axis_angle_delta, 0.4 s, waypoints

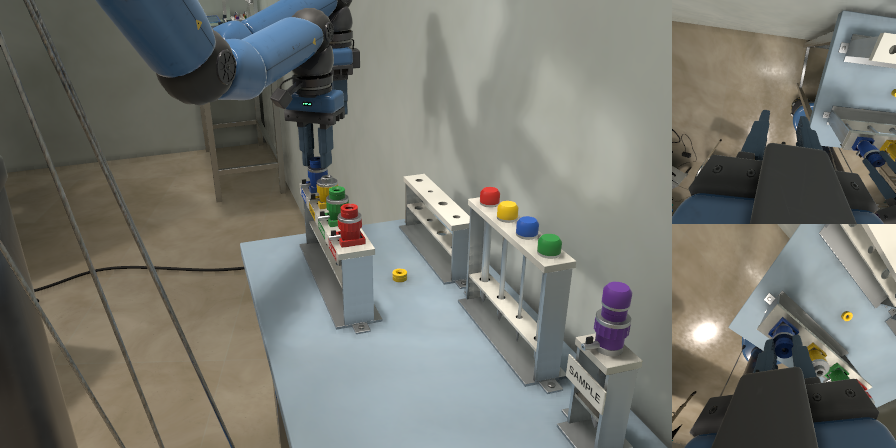R 412 203 190, 0 0 -100, 79 -62 0, 25. L 506 411 226, -1 0 -100, -7 -100 0, 40. Base. Camera 191 -887 584, 20 88 -43, 97 -24 -4

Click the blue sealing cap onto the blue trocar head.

right position: 0.0 0.0 -1.4; rotation: 0.20 0.29 -0.94 0.5; gripper: 0.0
left position: 0.0 0.0 0.0; rotation: -0.96 -0.28 0.00 0.4
base: 0.0 0.0 0.0
